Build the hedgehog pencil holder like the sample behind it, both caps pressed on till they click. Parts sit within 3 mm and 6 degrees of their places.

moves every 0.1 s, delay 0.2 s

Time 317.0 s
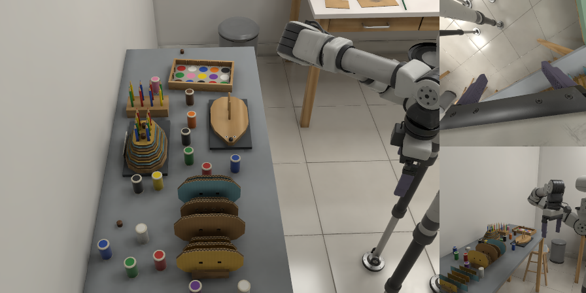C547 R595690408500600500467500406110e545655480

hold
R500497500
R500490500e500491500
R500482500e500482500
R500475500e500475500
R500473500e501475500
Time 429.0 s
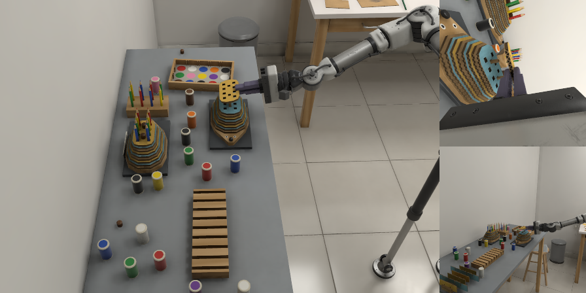C547 R511727525402518499482402500006e650682545

R500500500500500500500
R500504500499500500500
R501510501499499502500
R501514501
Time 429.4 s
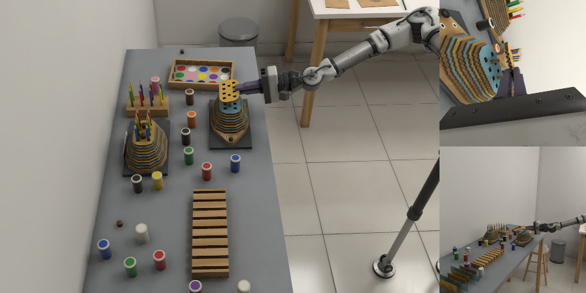C547 R511727525402518499482402500006e650683545

R501513501e507525496
R500509500500500501500e503517497
R500508500e502514497
R500507500
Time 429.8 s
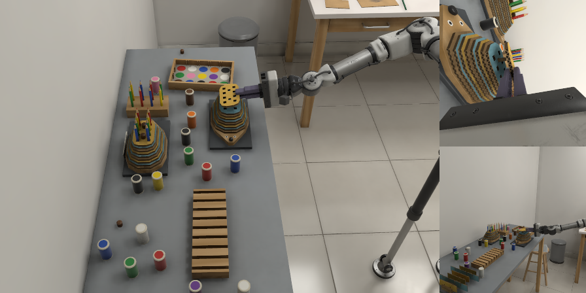C547 R511732525401515498485401500006e653693544

hold
hold
hold
R500500500500500500506
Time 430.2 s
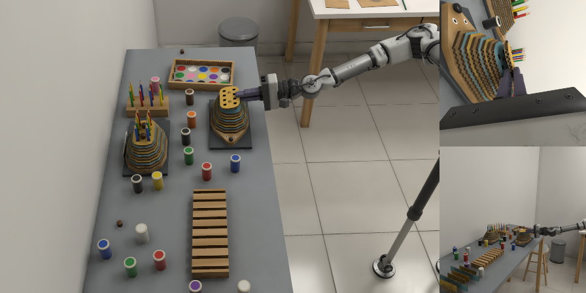C547 R511734525401515498485401500006e653696543

hold
hold
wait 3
R501499500
R510498500
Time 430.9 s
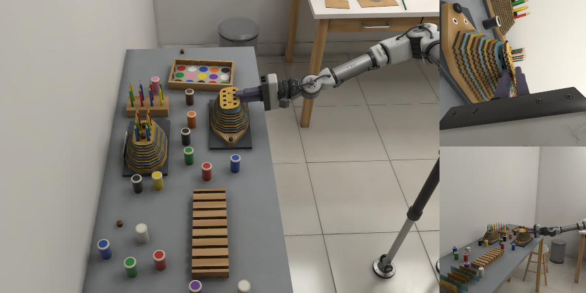C547 R511734525401515498485401500012e653696543

R519495501
R519487502498501499500
R512481502496502498500
R505486504491504496500
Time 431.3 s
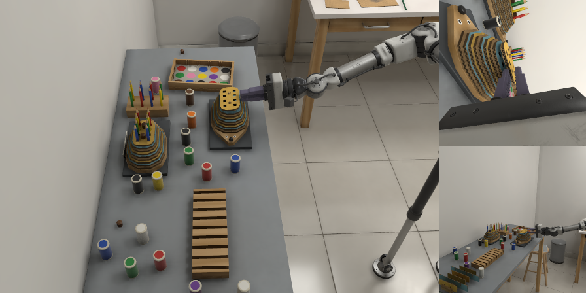C547 R517731526401515499485401501012e658692544

R502495506486506495503
R500501507483507494500
R500501508482507494500
R500501509482507493500
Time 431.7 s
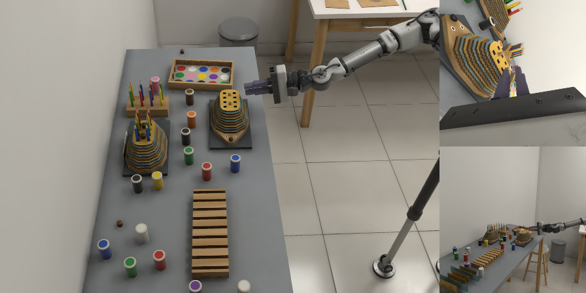C547 R518728528402522503479404519012e657681545

R501501509482507493500
R501502508482508493500
R501502508482508493500
R500501508482508493500
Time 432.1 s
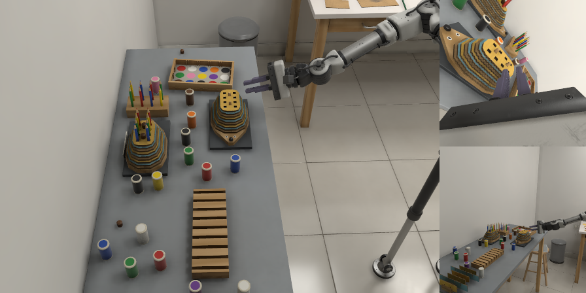C547 R518729531405532505474415545015e654672546

R501501508482508493500
R501502507482507493503
R501502508482507493500
R501501508482507494500
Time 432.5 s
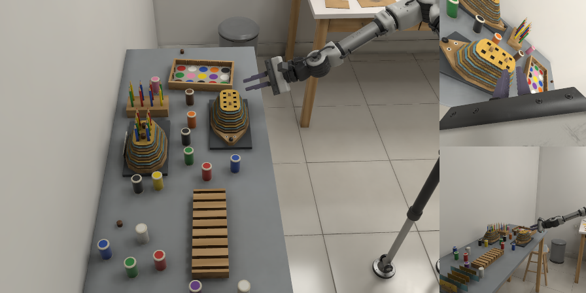C547 R519729534410542506472432568015e651663545

R501501506482508494500
R501501506482508493500
R501501507482508493500
R501501507483507493500
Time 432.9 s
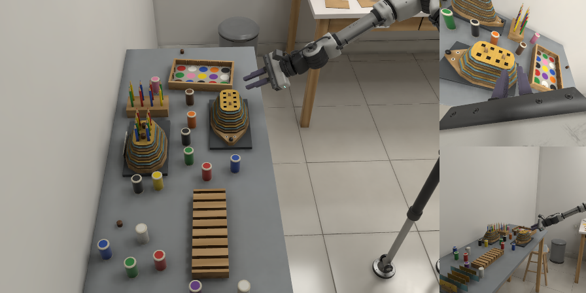C547 R519730537414551503476454585018e647654543

R501501507484507493500
R500500504489505496500e492487495
Re500500500
Re505508503
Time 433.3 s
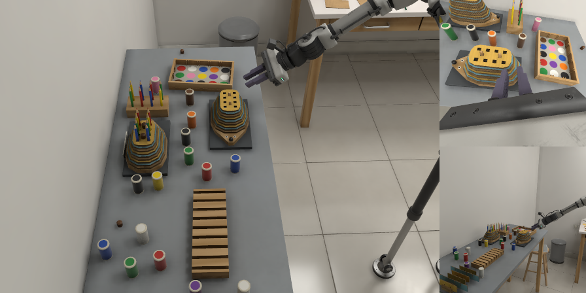C547 R519730540419559499481475595018e642646540

Re503506502
Re506508503
Re505509503
R501501502497504498500e501503501
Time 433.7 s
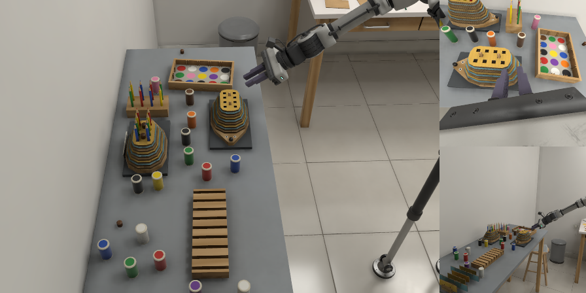C547 R519730539419558499481476595018e644648541

R501501505492510495503e494492497
R501501507488514493500e489484494
R501501509487515493500
R501501509487515494500e488484493
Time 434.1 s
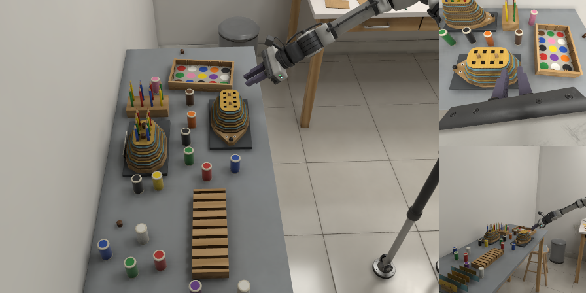C547 R520731541422563502491486599021e643647541

R501501509487515494500e492492496
R502501508487515493500e499504501
R501501507488515493500e504515506
R502502507487515493500e507524509
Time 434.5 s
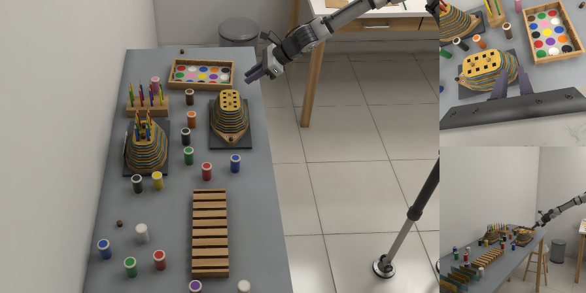C547 R520731545429570506512503599021e639643539

R502502508487515493503e505523508
R502501509487515493500e500514504
R501500507488515494500
R501501506488515494500
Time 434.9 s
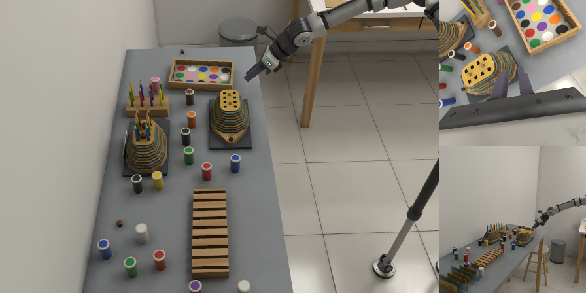C547 R521732548438578506533519593024e641651542

R502502507488515493500
R502501507487515493500
R502501507487515493500
R501501507487515494500
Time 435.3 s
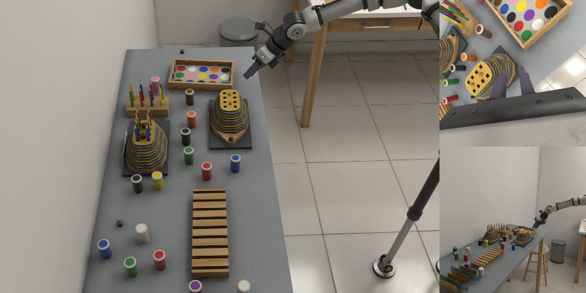C547 R522732550446584504553530579024e638653542

R502501507488515493503e490500498
R502500507490517493500
R501500508493518494500
R501500508495519494500
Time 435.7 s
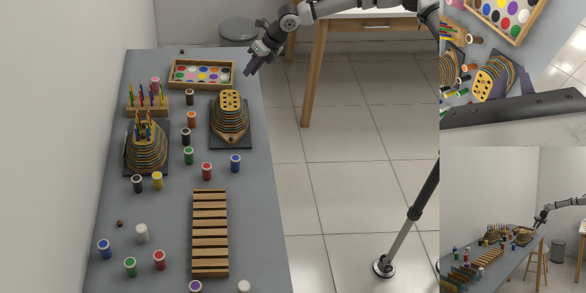C547 R522732553455589500572536560024e635653541

R502500508496519494500e486490494
R502500508496519493500e485490493
R502500509496519493500e485492493
R502501508496519493500e484494493
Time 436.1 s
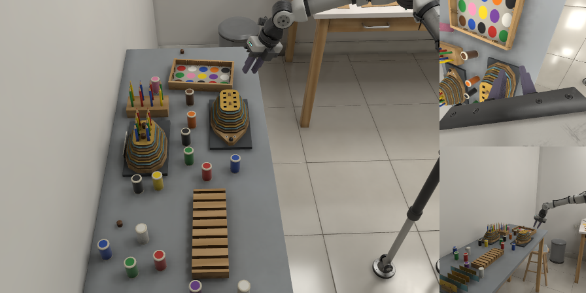C547 R523733556463593505587532536027e629650539

R502500508496519494500e486498495
R502500508496519494503e487501496
R502500508495520494500
R502501507495520493500
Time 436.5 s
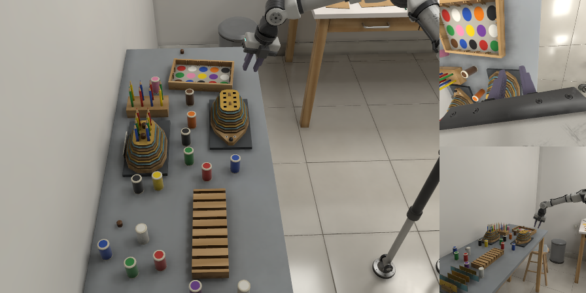C547 R524733560474596507596525509027e624649537

R502500507496519493500
R502500507496519494500
R502500508496519494500
R502500507496519494500e483503493
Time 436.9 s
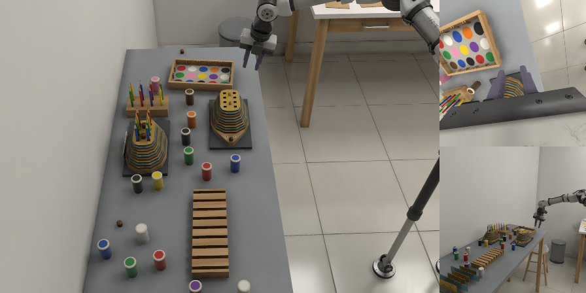C547 R525733563485599507597516481030e618650535

R502500506496519493500
R502500506496518494500
R502501505496516495500
R502500505497513496500
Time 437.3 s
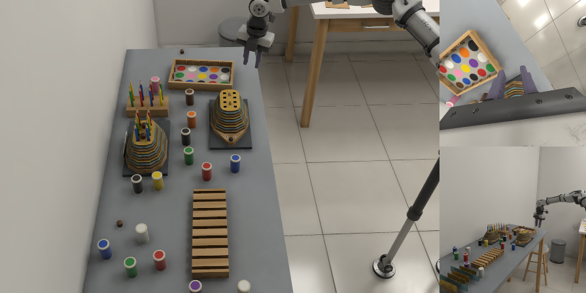C547 R525733565495600503590506456030e611653533

R501500503498509496500
R500500502499505498500
hold
R500499500500501500500
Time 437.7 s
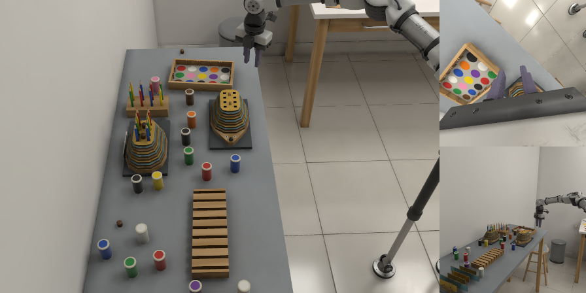C547 R526733567500600500583500444030e607655532

hold
hold
B501499500
B505496500
B511490500
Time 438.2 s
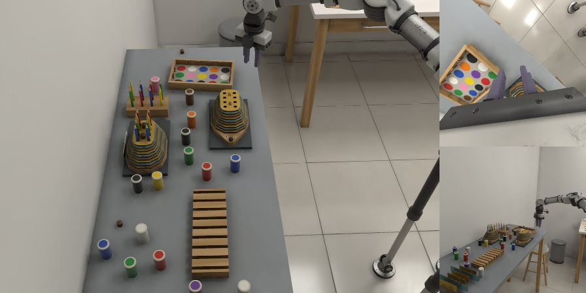C547 R526733567500600500582500443030e607655532

B518483500
B525476500
R500502501 B532471499
B537466499
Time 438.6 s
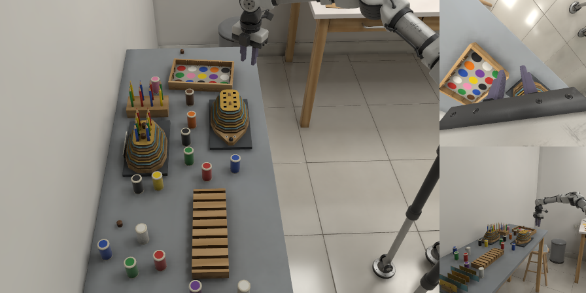C547 R521732571500600500582500443030e601655537

B542462500
B545459500
B547457500
B548456499
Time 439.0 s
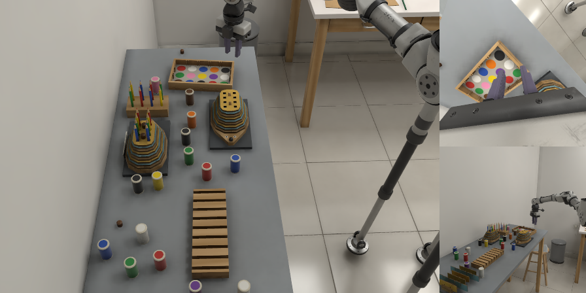C547 R505733585500600500582500443030e584655552

B548456500
B547457500
B544459500
B541462500
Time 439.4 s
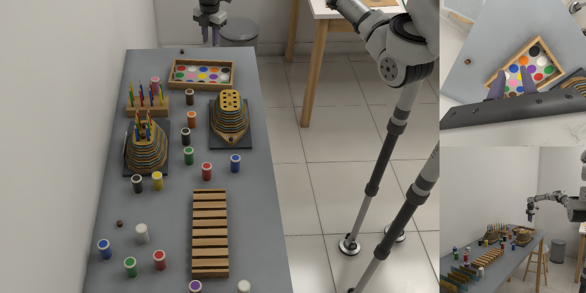C547 R486733602500600500582500443030e564655569

B537466500
B532470500
B525476499
B519483499
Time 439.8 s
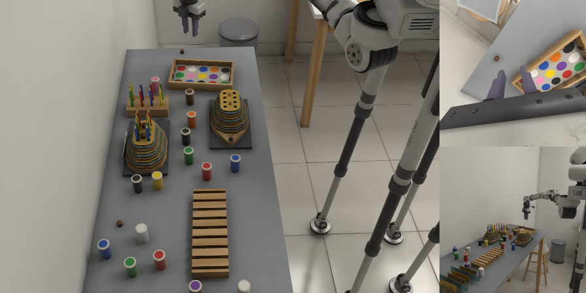C547 R469733617500600500582500443030e549655583

B512490500
hold
R500499499
hold
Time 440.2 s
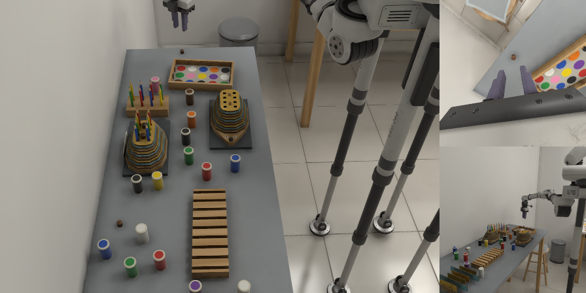C547 R462733624500600500582500443030e543655588

hold
hold
hold
hold
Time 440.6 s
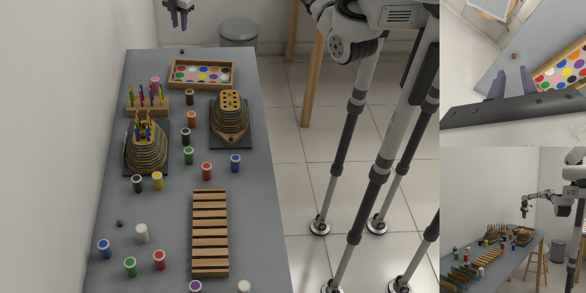C547 R462733623500600500582500443030e543655588

R499511498
R497522497500499500500
R496527496
R497523497
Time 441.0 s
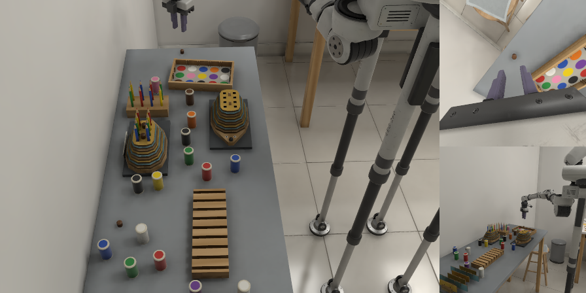C547 R462737622500600500582500443030e543658588

R498514498
hold
hold
hold
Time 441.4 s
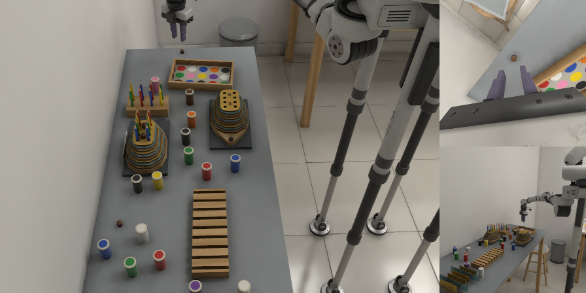C547 R461743622500600500583500444030e541662588

R502507500
R503515501e500505501
R504523501e500509501
R504524501e499510501
R504523501
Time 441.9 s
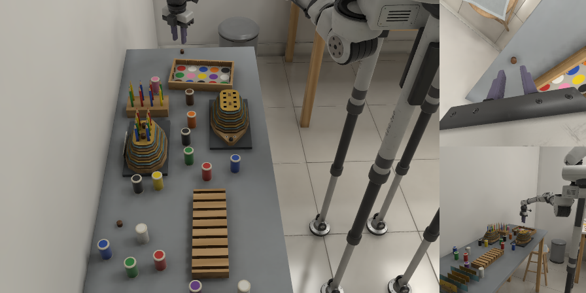C547 R462748622500600500583500444030e542663588

R502518501
R501516501
R500513500500499500481
R500508500
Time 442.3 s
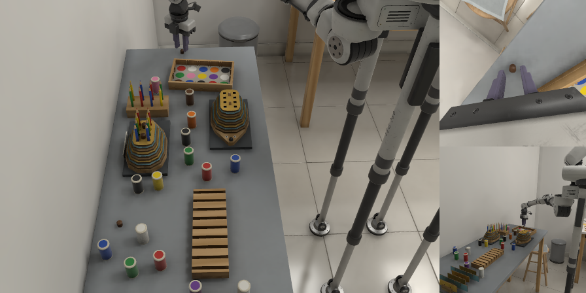C547 R463756622500600500583500444030e541668589

R500504500500500500500
R500501500
hold
hold
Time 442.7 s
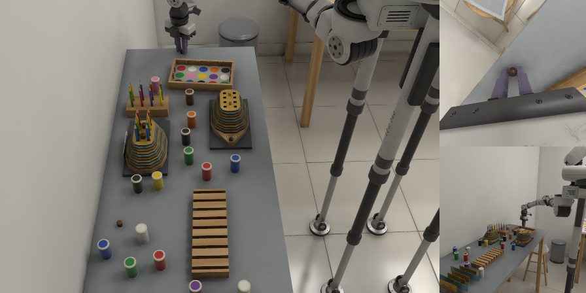C547 R463758622500600500583500444014e541669589

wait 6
R500490499
R500477499
R500462500e506475500
R502455497e508469500
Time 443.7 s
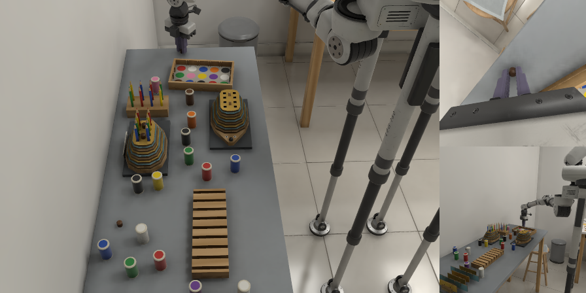C547 R463755622500600500583500444014e542667589

R510458484
R519466468e532467509
R527477456e538470510
R529484451e540480511
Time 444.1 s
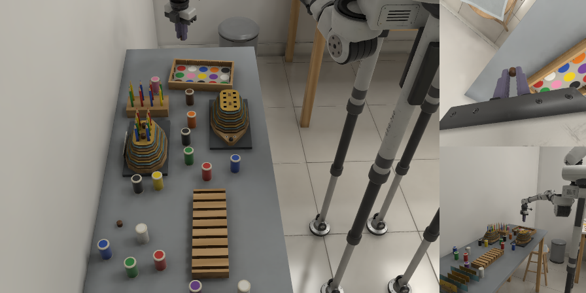C547 R466739616500600501583500444014e549653591

R530488448e538490511
R530489448e536497511
R530489448e533499509
R530489448499501500500e529503508
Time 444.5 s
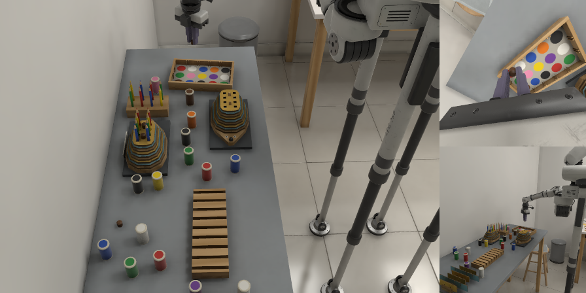C547 R478732596500600501583501444014e565647595

R530489448e526503506
R530489448e521506505
R530488448e518501503
R529488449
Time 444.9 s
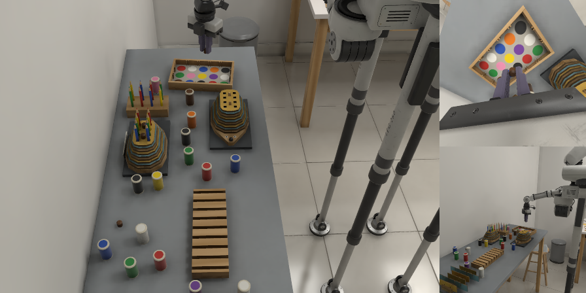C547 R490728575500600501582501443014e575648597

R527489453e510503502
R524491458e506508503
R518494467e502505502
R513495476e501497500
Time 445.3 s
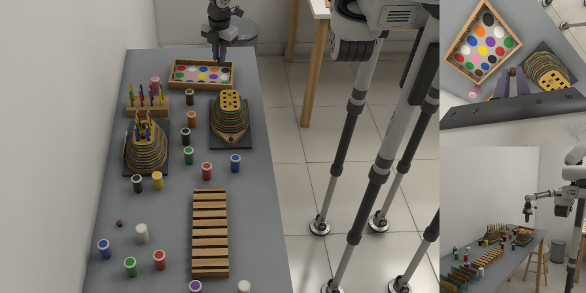C547 R501723556500600501582501443014e580648598

R507497487
hold
hold
hold
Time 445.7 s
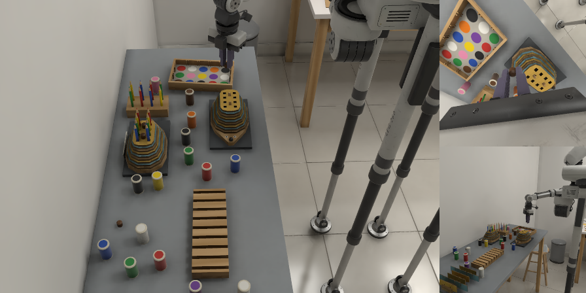C547 R505722550500600501582500443014e580648597

B500502500
B500509500
B500518501
B499527501
B499533501
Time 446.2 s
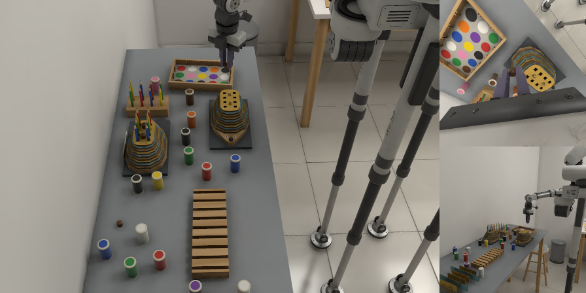C547 R505722548500600500582500443014e580648594

B499537501
B500539501
B500538501
B500534501
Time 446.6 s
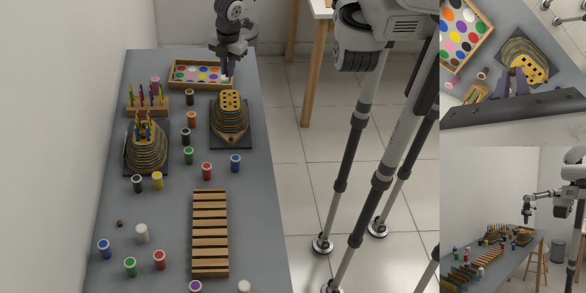C547 R505722534500600500583500444014e580648580

B500527501
B500518501
B500509500
hold
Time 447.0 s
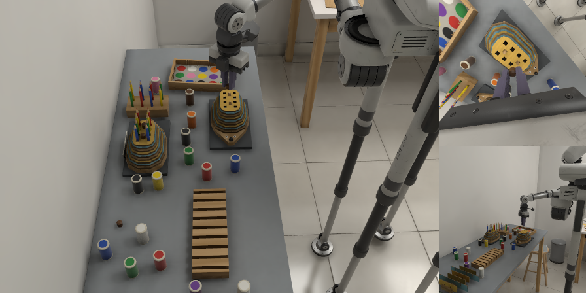C547 R506722521500600501583500444014e581648568

hold
hold
hold
hold
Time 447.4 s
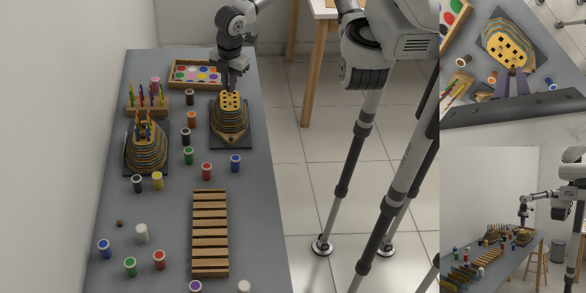C547 R506722520500600500583500444014e581648568

R500505499
R499510498
R499513497
R499511497
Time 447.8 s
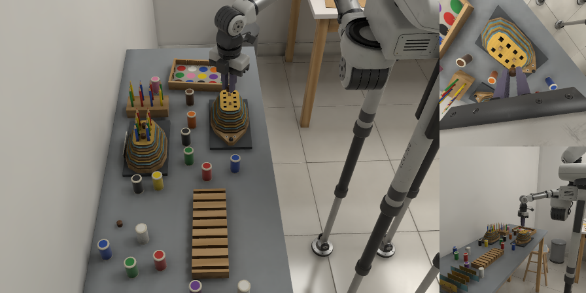C547 R506723519500600500583500444014e580649568

R500507498
hold
hold
hold
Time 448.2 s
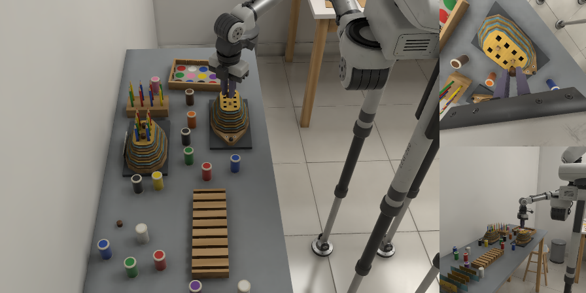C547 R505727518500600500583500444014e579650568

hold
R500500501
hold
R499500501
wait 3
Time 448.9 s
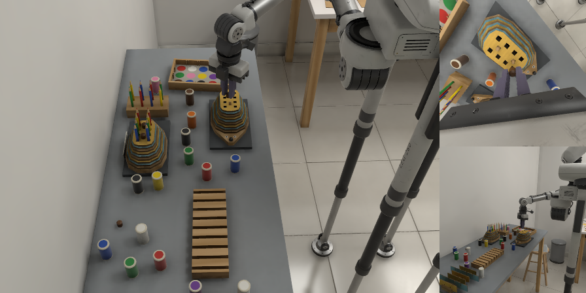C547 R505727519500600500583500444014e579650568

R503508502499500500490
R505515503
R505517503
R503513501e500505501
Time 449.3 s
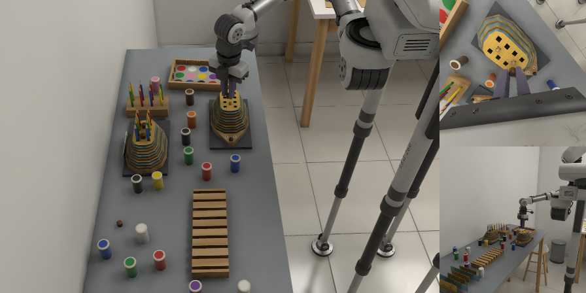C547 R506730519500600499583500444014e580652569

R501511500e499502501
R500510500e497502500
R500510500
R500510500
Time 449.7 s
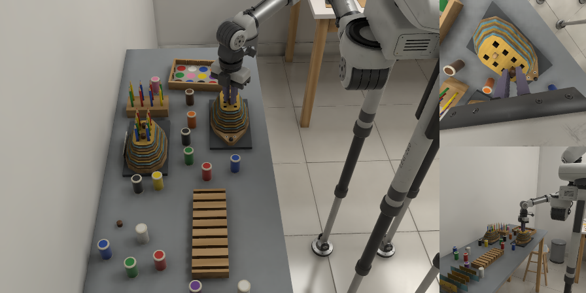C547 R507735520500600499583500444014e579654569

R500512500
R500515500
R500515500
R500513500
